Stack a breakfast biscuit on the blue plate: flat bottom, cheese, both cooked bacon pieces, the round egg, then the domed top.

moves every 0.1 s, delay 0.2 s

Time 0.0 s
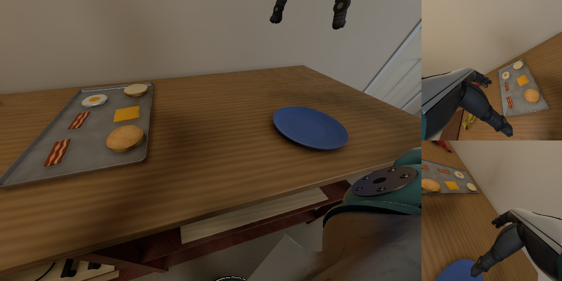C545 R545506332500600500441500581096t515488623i521606624m504606625e612502289 L444468284500600500559500419096t515512623i521394624m504394625e439474221 E464545

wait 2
R500501500
Re502498500 L500501500e495498498
Re503497500 Le492496497
Re503496500 Le491494497
Re504495500 L499501501e491494497
Re504494500 L499501501e490493496
Re505494500 Le489492496
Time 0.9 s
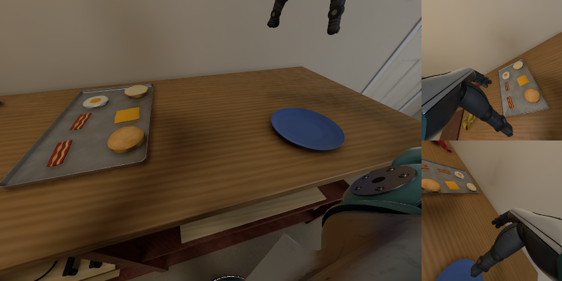C545 R545509334500600500441500581096t515488623i521606624m504606625e613503290 L444471286500600500559500419096t515512623i521394624m504394625e435475221 E464545

R500501501e505493501 Le489491495
Re506492500 Le489490495
Re506492500 Le489490495
Re506492500 Le489489494
Re506491500 Le490488494
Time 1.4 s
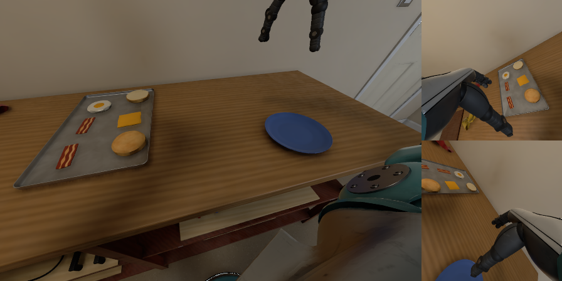C545 R542517337500600500441500581096t515488623i521606624m504606625e613507293 L441479289500600500559500419096t515512623i521394624m504394625e427478221 E464545

Re506491500 Le490488494
Re506491500 Le491488494
Re506491500 Le492488495
Re506491500 Le492488495
Re505491501 Le492487494
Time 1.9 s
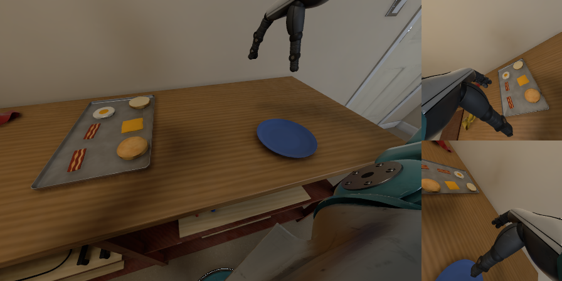C545 R539528342500600500441500581096t515488623i521606624m504606625e613513298 L438490294500600500559500419096t515512623i521394624m504394625e419483223 E464545

Re505491501 Le493487494
Re505492500 Le494487494
Re504493500 Le495488495
Re504493501 Le495488495
Re504494501 Le495487495
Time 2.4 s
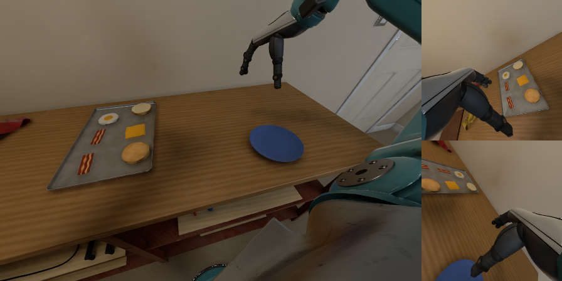C545 R535540347500600500441500581096t515488623i521606624m504606625e612520303 L434502298500600500559500419096t515512623i521394624m504394625e412488225 E464545

R500500499e503494501 Le495487495
Re503496501 Le496487495
Re502498502 Le496488496
Re500504504 Le496487496
R500499500e495517509 Le497486496
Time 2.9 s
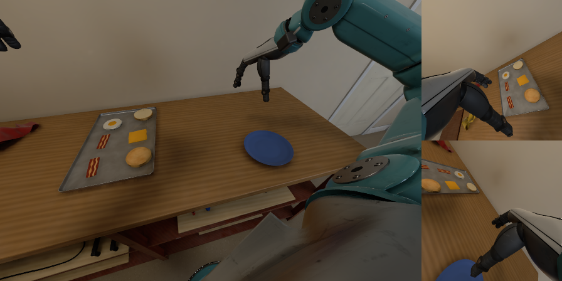C545 R532551350500600500441500581096t515488623i521606624m504606625e611529307 L431513302500600500559500419096t515512623i521394624m504394625e407493226 E464545

Re492520509 Le497486496
Re494512503 L500500500e497487496
Re498503499 Le498488497
Re499499497 Le498490497
Re500498497 Le498492498
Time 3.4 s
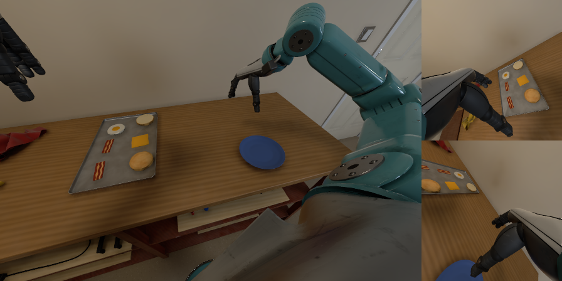C545 R530563354500600500441500581096t515488623i521606624m504606625e606547313 L429525306500600500559500419096t515512623i521394624m504394625e403497228 E464545

R500499500e500497497 L500499500e499492498
Re500497498 Le499494499
Re500497498 Le499495499
L500499500
Re500498499 Le500496499
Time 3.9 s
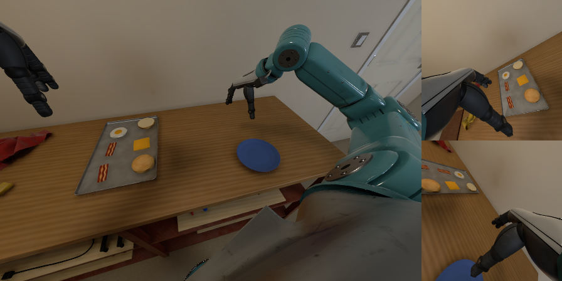C545 R528569356500600500441500581096t515488623i521606624m504606625e604553314 L428532308500600500559500419096t515512623i521394624m504394625e401500229 E464545

L500499500
hold
hold
hold
B500500499
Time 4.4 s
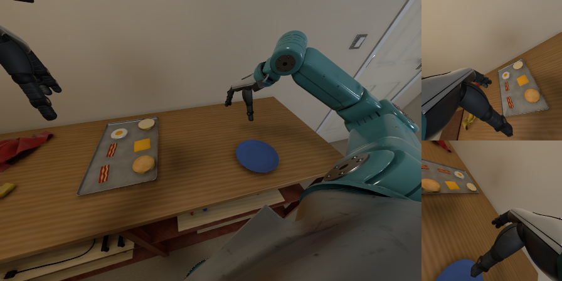C545 R528571356500600500441500581096t515488623i521606624m504606625e604554314 L427533308500600500559500419096t515512623i521394624m504394625e401501229 E464545

B500500494
B501500486
B502500477
B502501469
B502501461
B503501454
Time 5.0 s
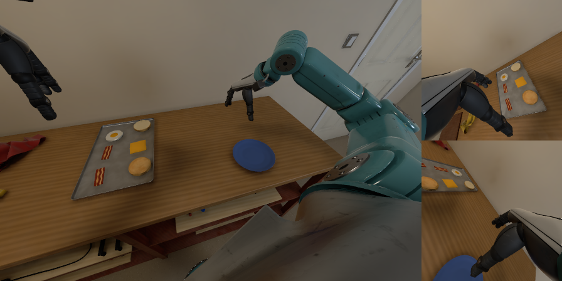C545 R528571356500600500441500581096t515488623i521606624m504606625e605554313 L427533308500600500559500419096t515512623i521394624m504394625e401501231 E464545

B504500447
B504500440
B504501435
B504501431
B505501427
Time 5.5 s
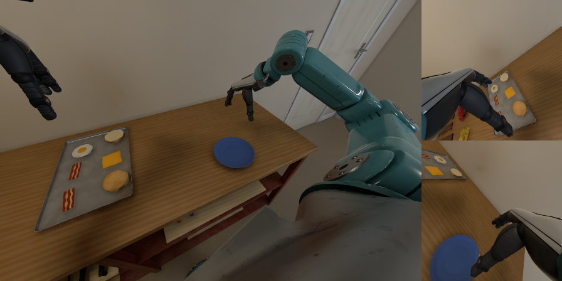C545 R528571356500600500441500581096t515488623i521606624m504606625e607554311 L427533308500600500559500419096t515512623i521394624m504394625e401501232 E464545

B505501423
B505501420
B505501419
B505501418
B505501418
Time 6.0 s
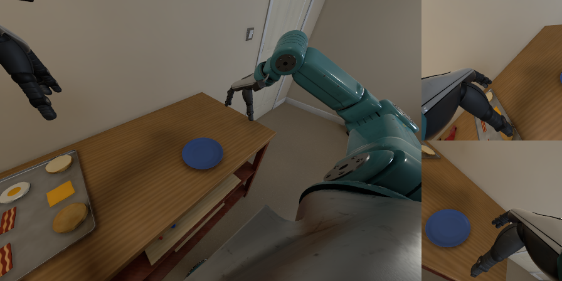C545 R528571356500600500441500581096t515488623i521606624m504606625e607554311 L427533308500600500559500419096t515512623i521394624m504394625e401501233 E464545

B505501420
L500500500 B505500422
B505500425
B505501428
B505501433
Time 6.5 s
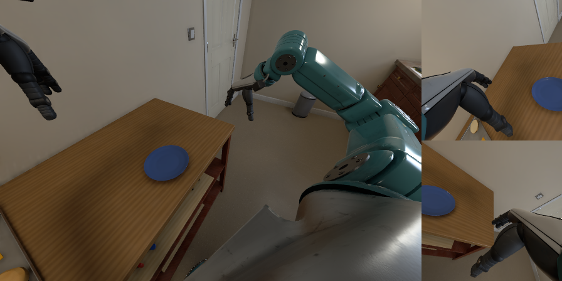C545 R528571356500600500441500581096t515488623i521606624m504606625e607554312 L427533308500600500559500419096t515512623i521394624m504394625e401501232 E464545

B504501438
B503501444
B503501451
B503500458
B502500465
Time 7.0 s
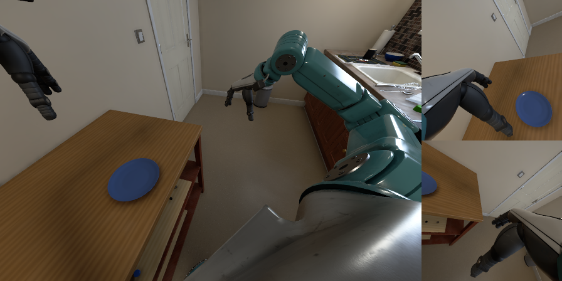C545 R528571356500600500441500581096t515488623i521606624m504606625e606554312 L427533308500600500559500419096t515512623i521394624m504394625e401501231 E464545

B502500473
B501501481
B501501490
hold
hold
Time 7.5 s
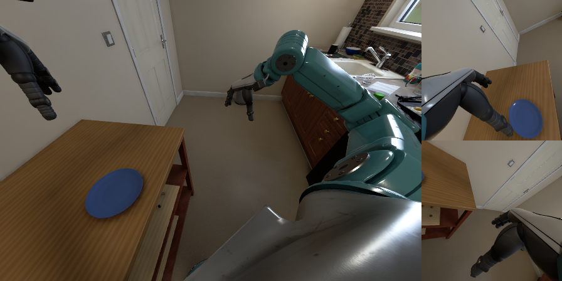C545 R528571356500600500441500581096t515488623i521606624m504606625e604554314 L427533308500600500559500419096t515512623i521394624m504394625e400501229 E464545

hold
hold
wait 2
E505500
E521500
E547500
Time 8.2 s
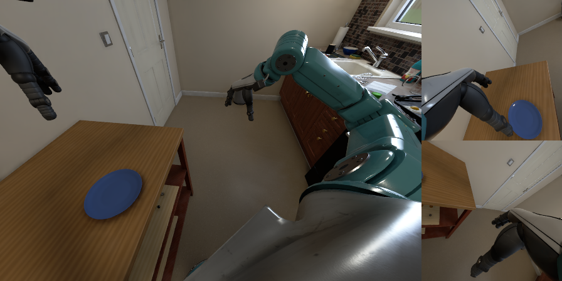C545 R528571356500600500441500581096t515488623i521606624m504606625e604554314 L427533308500600500559500419096t515512623i521394624m504394625e401501229 E464545

E577501
E606501
E630501
E649501
E660501
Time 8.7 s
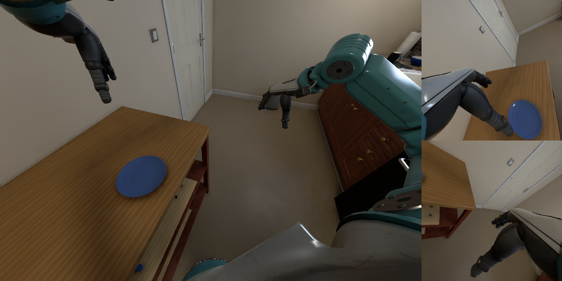C545 R572570339500600500473500596096t515488623i521606624m504606625e628554273 L460533329500600500527500404096t515512623i521394624m504394625e408501264 E484545

E663501
E657501
E644501
E624501
E599501
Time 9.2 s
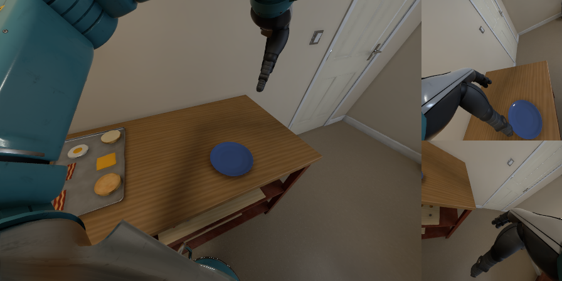C546 R632570248500600500555500583096t515488623i521606624m504606625e619554162 L552533326500600500445500417096t515512623i521394624m504394625e468501323 E533546

E568501
hold
hold
hold
hold
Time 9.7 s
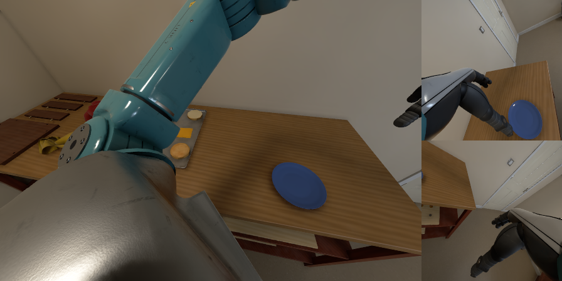C546 R629570190500600500586500552096t515488623i521606624m504606625e581554118 L589533295500600500414500448096t515512623i521394624m504394625e513501328 E558546

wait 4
Li499500500m500513500
Li497500500m500539491
Li495500500m501556468
Li495500500m502545454
Lm502522461
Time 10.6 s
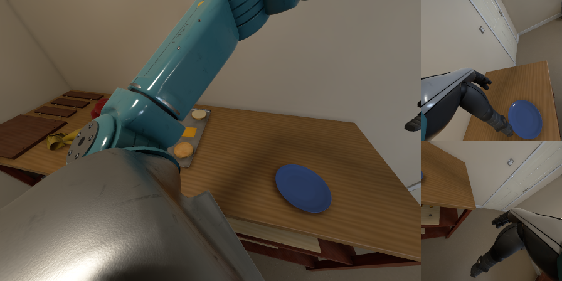C546 R628570189500600500586500551096t515488623i521606624m504606625e579554117 L590533294500600500414500449088t515512623i519394624m504423621e514501328 E559546

hold
Lm500501493
hold
Lm500500499
hold
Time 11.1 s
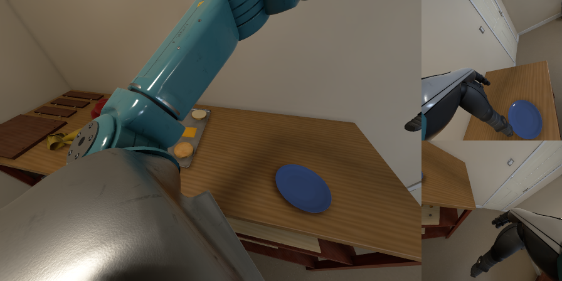C546 R628570189500600500586500551096t515488623i521606624m504606625e579554117 L590533294500600500414500449072t515512623i515395624m506456574e514501328 E559546

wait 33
L490507513500495500500
L479514527500491500500
L471520538500487500500
L469521542500486500500
L468522543500485500500e467511524
L468523542500485501500
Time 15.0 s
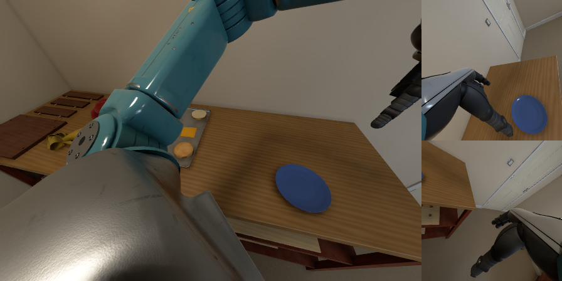C546 R628570189500600500586500551096t515488623i521606624m504606625e580554117 L581539306501600500422500438072t515512623i515395624m506456574e504505337 E559546

L467522542500485501500
L467522543500485501500
L468523543500485500500
L468523542500485500500e466517513
L467522542500485501500e465517511
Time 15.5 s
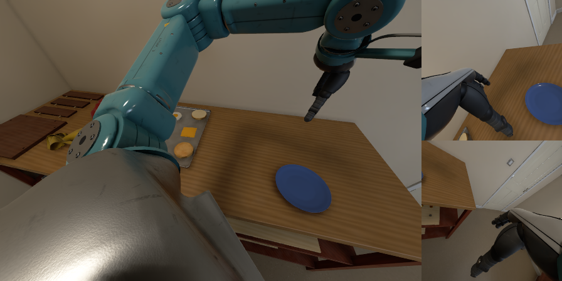C546 R628570189500600500586500551096t515488623i521606624m504606625e579554117 L564550328500600500441500419072t515512623i515395624m506456574e486514348 E559546

L468521543500485501500e466518509
L468522543500486500500e465520507
L468523543501486500500e467518504
L467523542501485501500
L468522542500485501500
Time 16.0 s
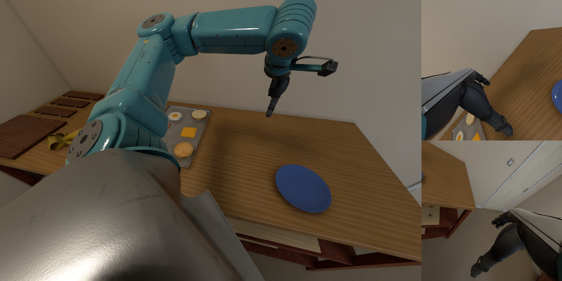C546 R628570189500600500586500551096t515488623i521606624m504606625e579554117 L548562350501600499464500407072t515512623i515395624m506456574e468523352 E559546

L468522542500485500500
L467523543500485500500
L467523543501485500500
L468522543501485500500
L468522542501485500500
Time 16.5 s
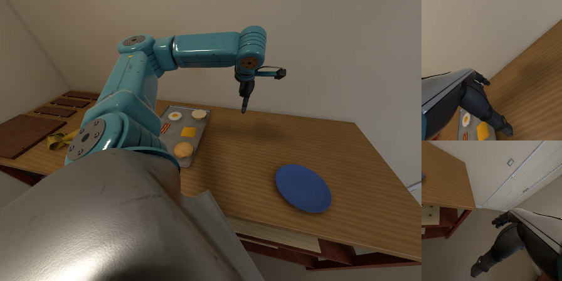C546 R628570189500600500586500551096t515488623i521606624m504606625e579554117 L531574373500600499491499400072t515512623i515395624m506456574e454532352 E559546

L468522542500485500500
L467522542500485500500
L467522543501486500500
L468523543501486500500
L468523543501485500500
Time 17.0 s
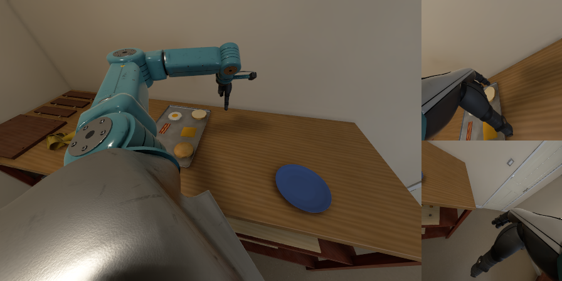C546 R628570189500600500586500551096t515488623i521606624m504606625e579554117 L514585395500600499518499402072t515512623i515395624m506456574e447537350 E559546

L468522542500485500500e505500503
L468522542500485500500e509499503
L469521543501485500500e515499505
L469523542501486500500e520501506
L472527539501488500500
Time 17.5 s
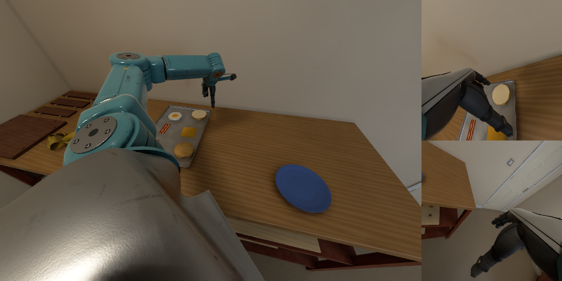C546 R628570189500600500586500551096t515488623i521606624m504606625e580554117 L497597417500600499543499410072t515512623i515395624m506456574e450538352 E559546

L476532533501490500500
L485534521501493500500
L494531511
L499519504501500500500
hold
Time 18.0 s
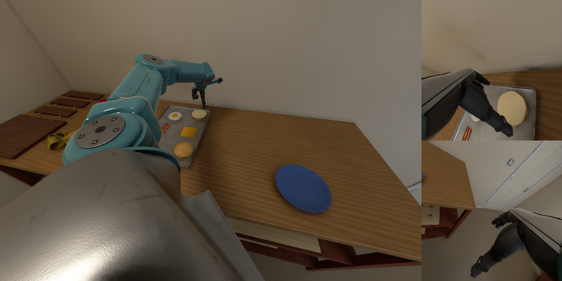C546 R628570189500600500586500551096t515488623i521606624m504606625e579554117 L485613433500600499559499419072t515512623i515395624m506456574e463543354 E559546

hold
hold
hold
hold
hold
hold
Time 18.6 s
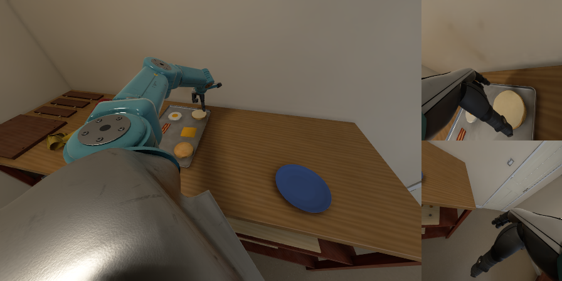C546 R628570189500600500586500551096t515488623i521606624m504606625e579554117 L485616434500600500558500419072t515512623i515395624m506456574e463544354 E559546

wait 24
L500514498
L500527496
L500533497
L500530498
L500524499
L500517499
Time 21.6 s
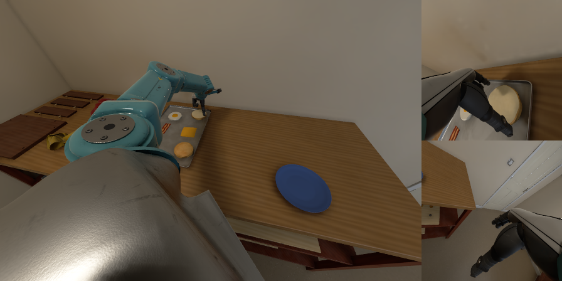C546 R628570189500600500586500551096t515488623i521606624m504606625e579554117 L485626433500600500558500419072t515512623i515395624m506456574e467549354 E559546

L500509500
hold
hold
hold
hold
